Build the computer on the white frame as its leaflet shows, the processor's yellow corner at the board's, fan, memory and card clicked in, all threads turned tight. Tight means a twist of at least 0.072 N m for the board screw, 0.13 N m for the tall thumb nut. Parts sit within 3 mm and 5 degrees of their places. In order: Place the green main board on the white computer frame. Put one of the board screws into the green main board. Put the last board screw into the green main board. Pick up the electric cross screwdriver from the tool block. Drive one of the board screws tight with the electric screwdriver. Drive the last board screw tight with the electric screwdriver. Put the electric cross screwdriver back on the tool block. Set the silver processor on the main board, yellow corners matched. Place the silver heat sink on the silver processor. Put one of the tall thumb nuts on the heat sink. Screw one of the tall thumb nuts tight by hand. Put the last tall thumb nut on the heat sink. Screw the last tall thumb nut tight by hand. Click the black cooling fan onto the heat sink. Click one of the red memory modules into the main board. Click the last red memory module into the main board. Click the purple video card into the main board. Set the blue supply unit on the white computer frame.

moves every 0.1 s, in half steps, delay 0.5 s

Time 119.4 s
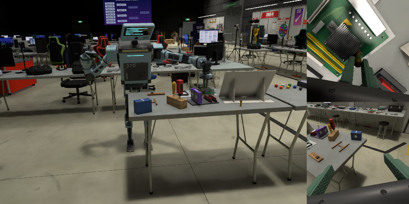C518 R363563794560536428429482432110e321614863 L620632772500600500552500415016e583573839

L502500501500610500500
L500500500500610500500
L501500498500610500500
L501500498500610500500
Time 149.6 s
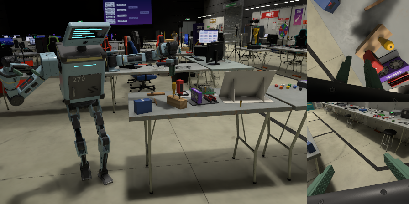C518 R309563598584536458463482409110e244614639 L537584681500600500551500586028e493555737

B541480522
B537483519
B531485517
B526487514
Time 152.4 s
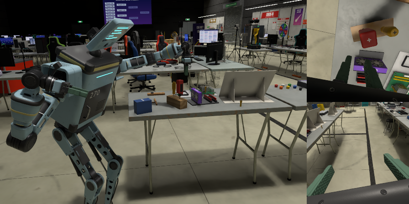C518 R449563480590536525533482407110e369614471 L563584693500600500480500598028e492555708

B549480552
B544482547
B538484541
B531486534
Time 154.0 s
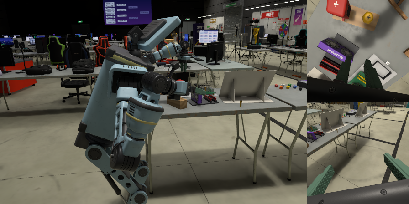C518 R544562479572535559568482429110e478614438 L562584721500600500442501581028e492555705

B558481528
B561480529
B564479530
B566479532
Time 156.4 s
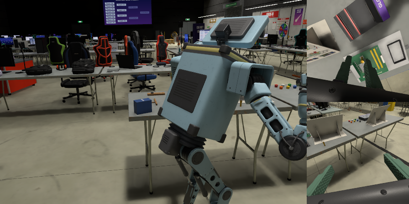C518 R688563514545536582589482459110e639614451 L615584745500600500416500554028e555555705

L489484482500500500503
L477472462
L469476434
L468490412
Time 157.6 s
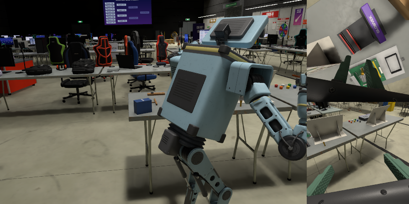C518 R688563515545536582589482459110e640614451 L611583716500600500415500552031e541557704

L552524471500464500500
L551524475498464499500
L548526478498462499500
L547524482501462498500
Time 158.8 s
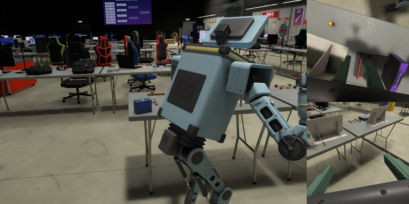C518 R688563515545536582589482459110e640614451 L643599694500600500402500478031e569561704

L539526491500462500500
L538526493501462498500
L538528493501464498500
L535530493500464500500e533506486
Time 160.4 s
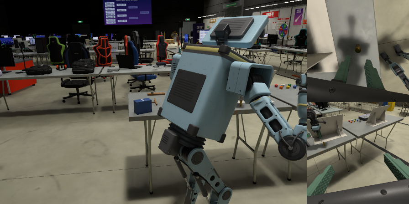C518 R688563515545536582589482459110e639614451 L673628687500600500479500402031e596572693

hold
hold
L499500502
hold
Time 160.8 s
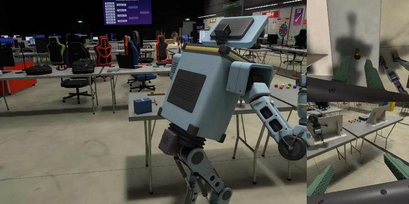C518 R688563515545536582589482459110e639614451 L674631687500600500483500401031e597574692

L497500500
hold
L500500500
L500502500
L499514502
L497528503
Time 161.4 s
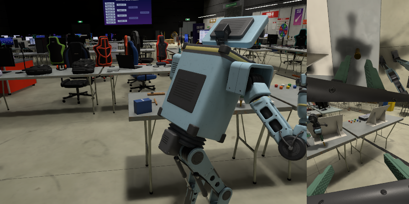C518 R688563515545536582589482459110e639614451 L673631687500600500483500401031e596574692

L499536502
L500538500
L500532500
L500522500
L500512500
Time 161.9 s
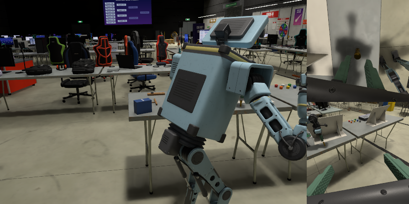C518 R688563515545536582589482459110e639614451 L673633687500600500483500401031e596575692

hold
hold
hold
L500498500500500500469
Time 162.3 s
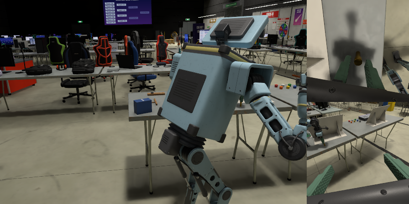C518 R688563515545536582589482459110e639614451 L673641687500600500483500401031e596578691

hold
hold
hold
L500498500
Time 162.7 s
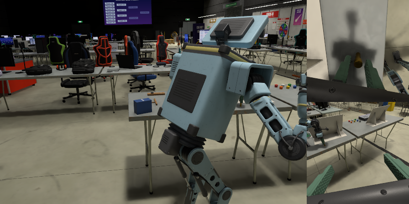C518 R688563515545536582589482459110e639614451 L673642687500600500483500401031e596579691

L500492500
L500484500
L500480500
L500474500
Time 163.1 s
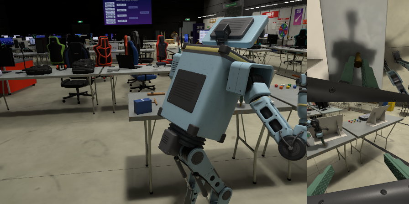C518 R688563515545536582589482459110e639614451 L673641687500600500483500401016e596578691

L500466500
L500452500
L500436500
L500420500
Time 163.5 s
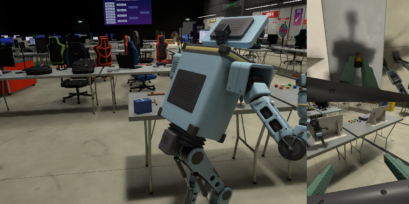C518 R688563515545536582589482459110e639614451 L673638687500600500483500401016e596577692

L500406500
L500400500
L500400500
L502400501
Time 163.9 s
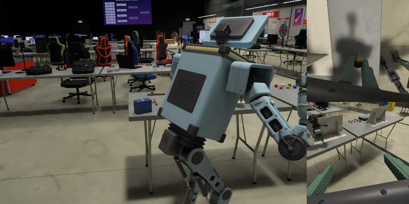C518 R688563515545536582589482459110e639614451 L673626687500600500483500401016e596573693

L502398501
L500422500
L498466499
L500514500
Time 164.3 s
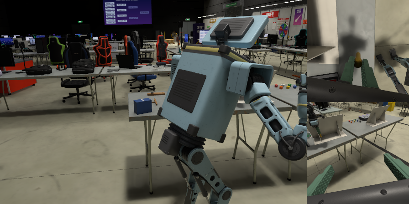C518 R688563515545536582589482459110e639614451 L673604687500600500483500401016e597563693

L502552501
L500566500e492524506
L500558500
L500536500
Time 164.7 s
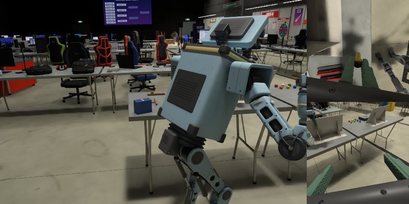C518 R688563515545536582589482459110e639614451 L673591687500600500483500401016e598556692

L500518500
hold
hold
hold
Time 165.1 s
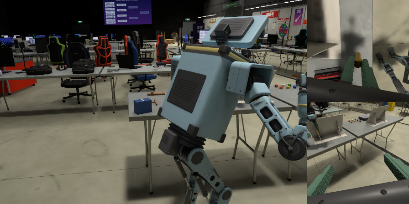C518 R688563515545536582589482459110e639614451 L673604687500600500483500401016e597561693

B498501499
B493503497
L497498500 B485505493
B478508489
B470511485
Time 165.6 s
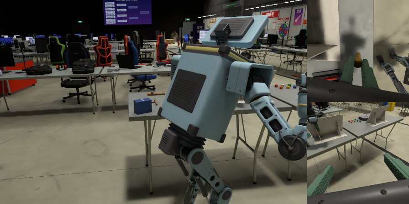C518 R688563515545536582589482459110e639614451 L673605687500600500483500401016e597562693

B463513482
B457516479
B452518477
B448520474
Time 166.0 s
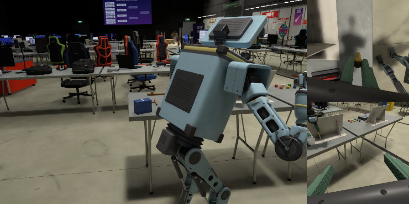C518 R680563511547536581588482457110e631614449 L669605684500600500480500402016e594562692

B443522472
B439524470
B437524469
B436525468
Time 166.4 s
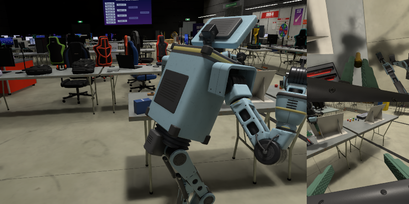C518 R656563501552536577585482451110e605614443 L656605674500600500474500403016e582562688

B435525467
B434526467
B435525468
B438524470
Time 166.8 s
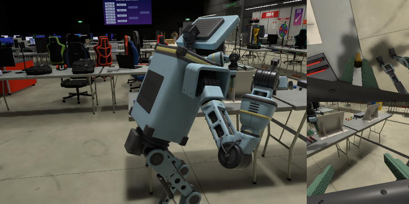C518 R625563491558536573581482444110e566614437 L640605664500600500466500406016e566562683

B440523471
B443522472
B448520474
B453518476
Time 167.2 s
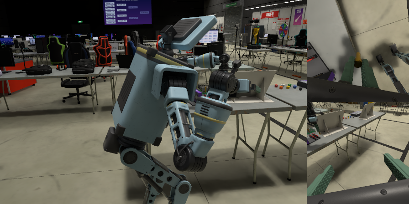C518 R587563483565535567575482436110e523614435 L619605654500600500457500410016e548562680

B459515479
B465513483
B472510486
B479508490
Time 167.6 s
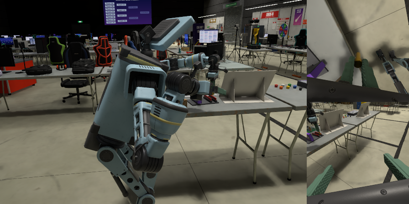C518 R554563479571535561569482430110e486614437 L600605646500600500449500414016e531562678

B486505493
B493502497
B496502496
B492505489
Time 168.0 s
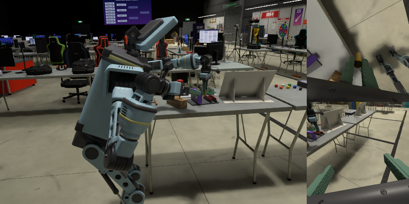C518 R531562478574535557565482426110e463614439 L587605642500600500444500417016e521562678

B485509479
B477514470
B470518461
B464522452
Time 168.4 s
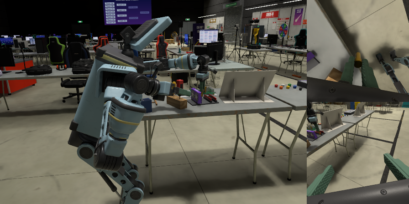C518 R527563477575536555564482425110e457614440 L586605641500600500443500418016e519562678

B459525445
B455529439
B451532433
B448534428
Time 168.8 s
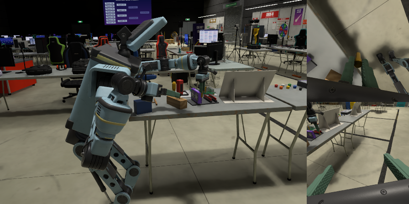C518 R510563475579536549557482420110e436614444 L582605633499600500437500423016e519562676

B445536424
B443538422
B442539420
B443539420
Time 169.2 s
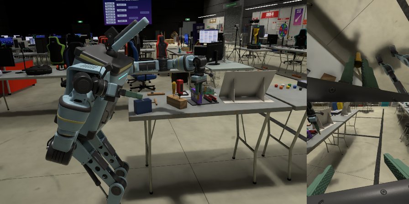C518 R467563476588536531539482410110e394614459 L570605615500600500422500438017e518562671

B443539420
B444537423
B446535426
B449533429
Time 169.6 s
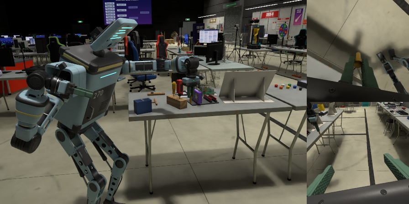C518 R419563489593535509517482403110e345614488 L553605599500600500409500458017e515562666

B452531434
B457528441
B462524448
B467520455
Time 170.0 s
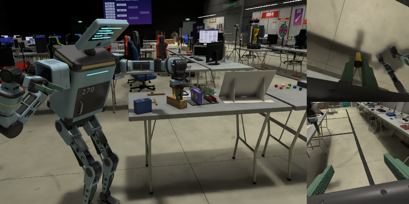C518 R376563511593535487493482402110e304614529 L532605588500600500402500481017e511562661

B473516463
B480512473
B487508482
B493504491
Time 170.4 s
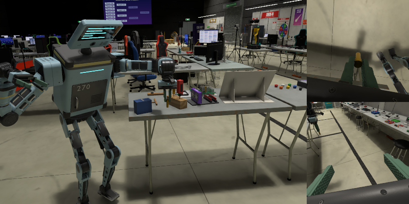C518 R349562535589535471477482404110e280614566 L516605583500600500400500498017e508562658

B496502498
B494503500
B488507499
B481511497
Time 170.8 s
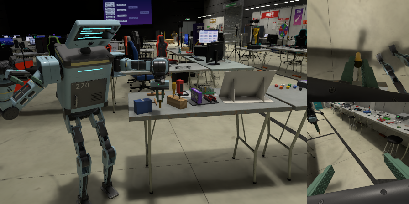C518 R339562546587536465469482407110e271614586 L509605581500600500400500506017e506562657

B475515496
B470518496
B465520496
B461523495
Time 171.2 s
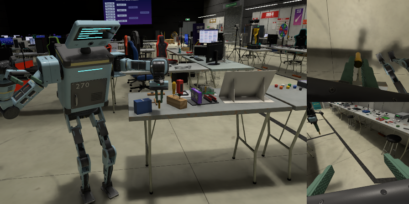C518 R339563547586536465469482406110e270614590 L508605583500600501400500506017e505562660

B457526494
B452528493
B448531493
B445533492
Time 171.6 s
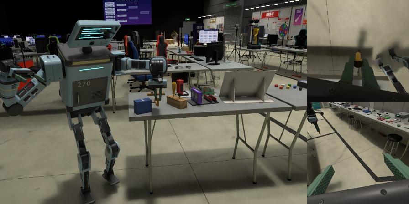C518 R336563566586536464468482407110e268614606 L506605598500600500400500507017e504562673

B443534492
B441535492
B440536492
B439536491
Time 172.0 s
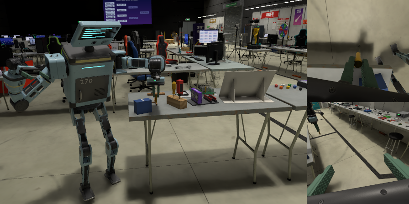C518 R332563591585536462466482408110e265614632 L503605621500600500400500509017e502562694

B438536491
B438537492
B439537492
B441535492
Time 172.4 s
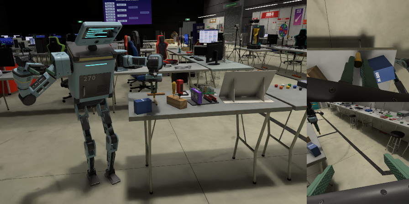C518 R328563623584536460464482409110e262614664 L499605648500600500401500512017e501562720

B442534492
B444533492
B448531493
B451529493
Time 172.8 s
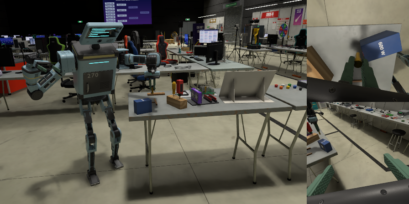C518 R324563656583536457461482410110e260614698 L497605676500600500401500514017e500562748

B455527494
B459524494
B463521495
B469518496
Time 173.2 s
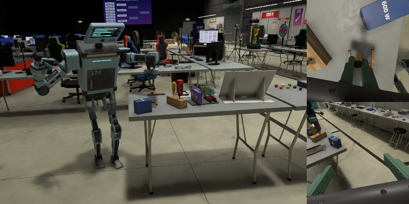C518 R322563684582536455459482410110e258614729 L495605701500600500401500516017e500562774

B474516497
B480512497
B485509498
B491505499
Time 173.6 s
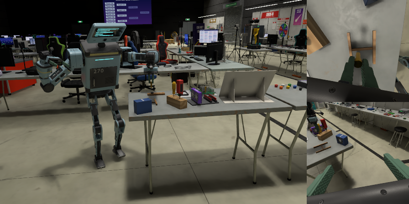C518 R321563705581536454458482411110e258614753 L494605719500600500402500518017e500562793

hold
B500502499
B501504499
B501507499
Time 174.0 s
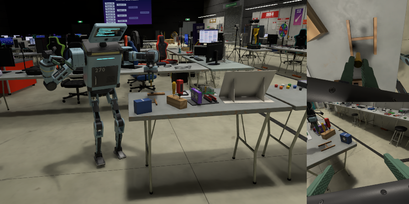C518 R320563715581536453457482411110e258614764 L494605727500600500402500519017e501562803

B500510499
B500513498
B501515498
B502518498
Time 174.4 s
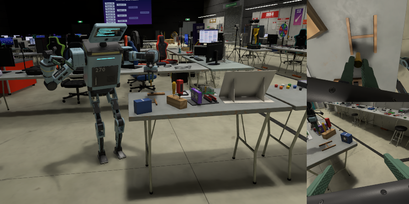C518 R321563715581536453457482412110e258614766 L494605727500600500402500519017e501562803

B502520497
B502522497
B502525497
B502527497
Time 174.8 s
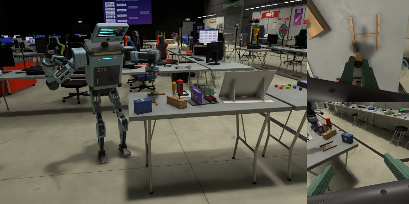C518 R326563718581536453456482412110e263614768 L499605729500600500402500520017e506562805

B502529496
B503530496
B503532496
B503534495
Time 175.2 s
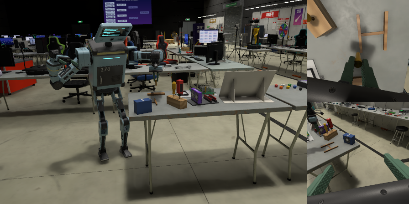C518 R334563722580536452456482412110e271614773 L508605732500600500402500520017e515562807

B503536495
B503536495
B503537495
B504538495
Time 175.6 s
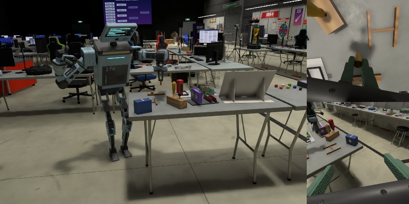C518 R346563728580536451455482413110e283614779 L519605735500600500402500522017e527562810

B504539495
B503539495
B503540495
B504540495
